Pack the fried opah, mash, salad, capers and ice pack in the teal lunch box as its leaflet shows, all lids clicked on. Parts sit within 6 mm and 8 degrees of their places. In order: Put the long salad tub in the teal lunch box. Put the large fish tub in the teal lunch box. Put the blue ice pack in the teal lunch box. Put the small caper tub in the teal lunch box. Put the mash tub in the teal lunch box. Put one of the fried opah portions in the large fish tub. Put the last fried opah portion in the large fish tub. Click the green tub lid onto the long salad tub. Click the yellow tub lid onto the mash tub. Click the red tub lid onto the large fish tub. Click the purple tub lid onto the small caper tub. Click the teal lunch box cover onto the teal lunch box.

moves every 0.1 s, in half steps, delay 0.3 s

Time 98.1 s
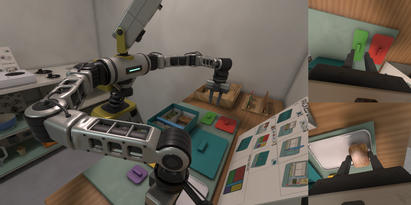C526 R513601301500600500441500419052e444548321 L588587429500600501579500439030e571539499

R527468606
R530480609
R531488612502500501500
R531494612
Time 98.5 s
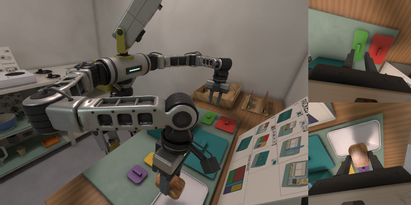C526 R517588315500600499441500419052e445542322 L588587430500600501579500439030e571539499

R531498612
R530500614
R528500613
R528500613
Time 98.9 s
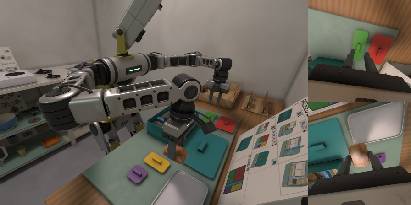C526 R523585339500600500441500420052e454541323 L588587429500600501579500439030e571539499

R531498612
R531498612
R528500609500502500500
R526500603e563488550
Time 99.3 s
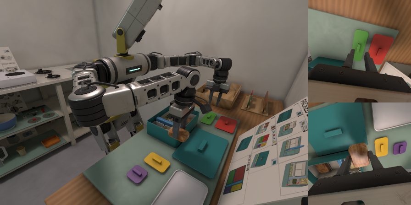C526 R529586363500600500441500420052e467541329 L588587429500600501579500439030e571539499

R524500589
R519500571
R513500548
R507498528
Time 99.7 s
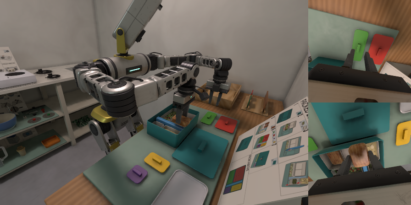C526 R536585386499600500440499420052e482540339 L588587430500600501579500439030e571539499

R505498513
hold
hold
R500500500
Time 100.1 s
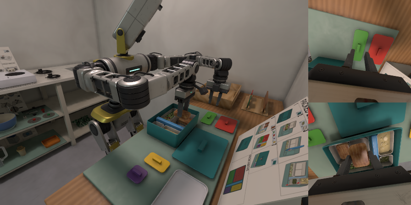C526 R539586398500600500440500420052e489539346 L588587430500600501579500439030e571539499

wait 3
R498518499
R498536499
R501550498
R501556498
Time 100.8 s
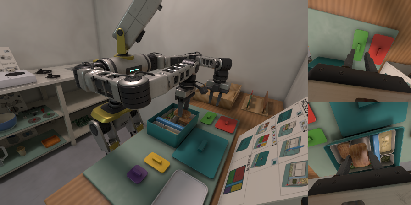C526 R539585398500600500440500420052e490539347 L588587429500600501579500439030e571539499

R499548497
R495534497
R496526498
R498524499
